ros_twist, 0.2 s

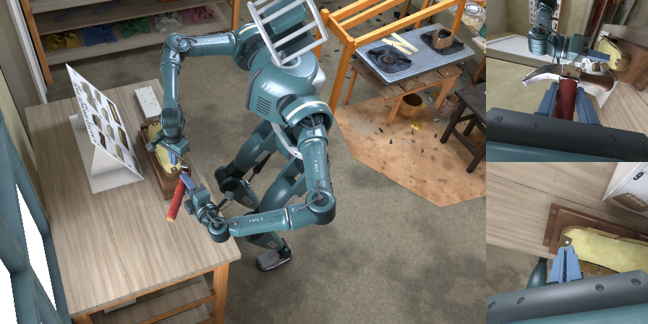R 462 64 138, -1 0 -100, 50 -87 0, 2. L 483 244 251, 17 -99 -1, 0 1 -100, 30. Base. Camera 763 1140 1476, -30 -57 -77, -91 40 7

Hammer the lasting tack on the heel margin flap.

right_twist: {linear: {x: -0.002, y: -0.002, z: -0.024}, angular: {x: 0.00, y: 0.00, z: 0.00}}
right_gripper: {position: 0.000}
left_twist: {linear: {x: 0.000, y: 0.000, z: 0.000}, angular: {x: 0.00, y: 0.00, z: 0.00}}
left_gripper: {position: 0.000}
cmd_vel: {linear: {x: 0.000, y: 0.000}, angular: {z: 0.00}}
